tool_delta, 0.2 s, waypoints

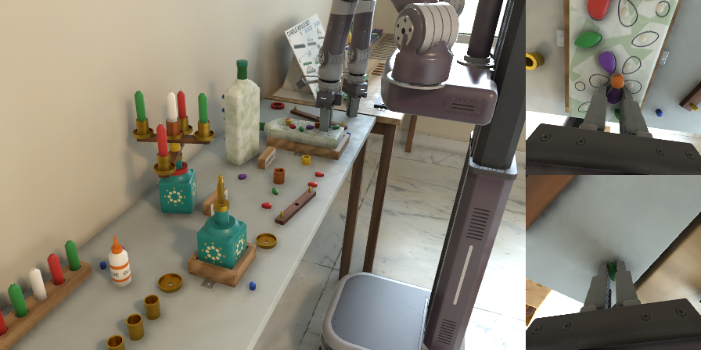R 342 645 1637, 0 100 1, -38 -1 93, 13. L 210 587 1378, 0 100 0, 39 0 92, 22. Base. Camera 659, 1 49 87, 100 -2 0

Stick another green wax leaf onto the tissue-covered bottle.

R500500494500500500496 L500500494500500500510 B500500500
